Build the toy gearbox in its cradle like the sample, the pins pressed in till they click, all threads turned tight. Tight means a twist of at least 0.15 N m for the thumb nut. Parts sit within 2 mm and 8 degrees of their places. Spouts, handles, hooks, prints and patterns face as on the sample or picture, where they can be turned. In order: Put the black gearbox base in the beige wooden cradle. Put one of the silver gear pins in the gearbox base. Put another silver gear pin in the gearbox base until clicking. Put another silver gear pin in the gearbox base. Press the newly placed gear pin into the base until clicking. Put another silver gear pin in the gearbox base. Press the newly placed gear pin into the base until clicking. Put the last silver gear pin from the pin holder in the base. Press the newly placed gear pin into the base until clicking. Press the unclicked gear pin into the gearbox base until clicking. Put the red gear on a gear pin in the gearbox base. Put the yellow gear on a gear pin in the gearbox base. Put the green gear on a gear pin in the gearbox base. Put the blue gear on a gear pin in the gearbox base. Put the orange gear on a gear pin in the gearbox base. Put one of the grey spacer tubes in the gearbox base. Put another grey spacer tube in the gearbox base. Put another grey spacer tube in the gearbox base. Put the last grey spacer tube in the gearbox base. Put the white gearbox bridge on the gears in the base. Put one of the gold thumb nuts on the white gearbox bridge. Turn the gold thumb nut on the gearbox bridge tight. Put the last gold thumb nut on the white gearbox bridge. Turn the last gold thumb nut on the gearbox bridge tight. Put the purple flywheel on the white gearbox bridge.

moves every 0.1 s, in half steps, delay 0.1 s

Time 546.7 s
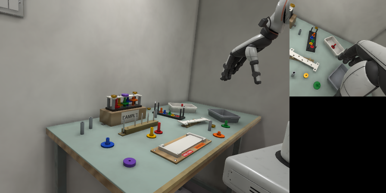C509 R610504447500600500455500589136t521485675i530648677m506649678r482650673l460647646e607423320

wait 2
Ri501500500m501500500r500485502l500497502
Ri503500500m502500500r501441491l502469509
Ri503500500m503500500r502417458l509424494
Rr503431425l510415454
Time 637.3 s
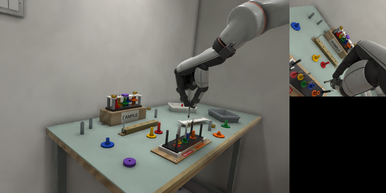C509 R543526396512595529421491561000t521555676i523576678m509564589r485561580l469559572e639457289

hold
hold
hold
hold
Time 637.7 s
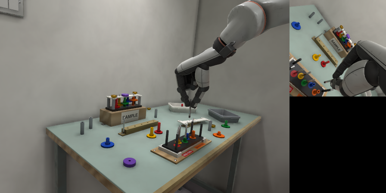C509 R543526396513595529421492561000t521555676i523576678m509564589r485561580l469559572e639457289

R502500501
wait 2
Rt503511496
hold
R502502501
R501516503
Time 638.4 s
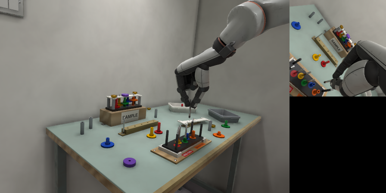C509 R543526396513595528421492561000t522555676i523576678m509564589r485561580l469559572e639457289

R500532504
R498544504
R500550500
R501544498
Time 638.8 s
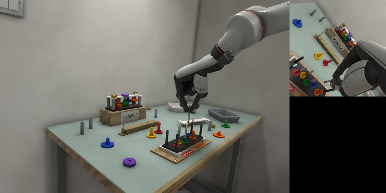C509 R543532397513595528421492561000t522555676i523576678m509564589r485561580l469559572e637456290

R504530497
R503514499
hold
hold
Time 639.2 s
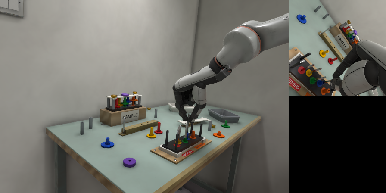C509 R543539396513595528421492561000t522555676i523576678m509564589r485561580l469559572e636456291

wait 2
R502502501
R501506503
R501508503
R501506503
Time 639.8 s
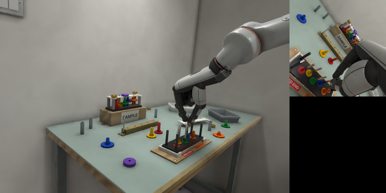C509 R543540397513595528421492561000t522555676i523576678m509564589r485561580l469559572e636456291

R502506501
R502506501
R503508499
R503510499
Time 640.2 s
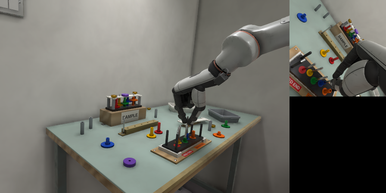C509 R543542397513595528421492561000t522555676i523576678m509564589r485561580l469559572e636456292

R501512498
R500510500
R502510501
R503510499
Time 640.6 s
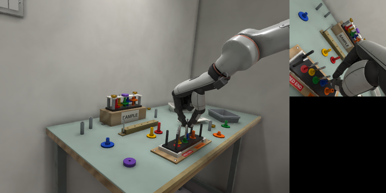C509 R543544397513595529421492561000t522554676i523576678m509564589r485561580l469559572e635456292

R502498501
hold
R502496501
hold
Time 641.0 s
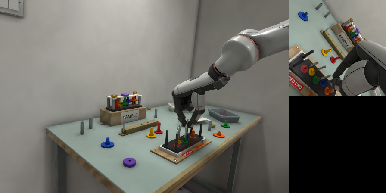C509 R543544397513595528421492561000t522554676i523576678m509564589r485561580l469559572e635456292

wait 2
Rt501506498i501495498
Rt500501500i500499500
Rt500499500i500501500
Rt500499500i500502500
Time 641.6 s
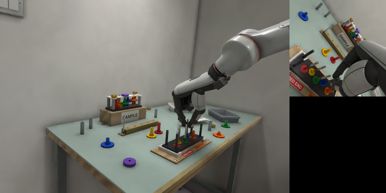C509 R543544397513595528421492561000t522553676i523577678m509564589r485561580l469559572e635456292

Rt500498500
Rt500498500i499503500
Rt500496500i499504500
Rt500497500i499504500m500500501r500500501l500500501
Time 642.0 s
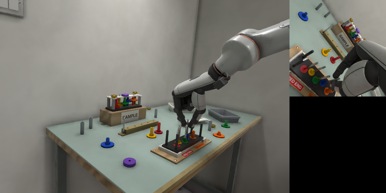C509 R543544397513595529421492561000t522550676i523578678m509564589r485561580l469559572e635456292

Rt500499500i499505500m500501505r500500504l500500504
Rm500500507r500497508l501497507
R503504499i500503500m500498511r500498505l501498505
R504514497t500499500r500497507l502496505
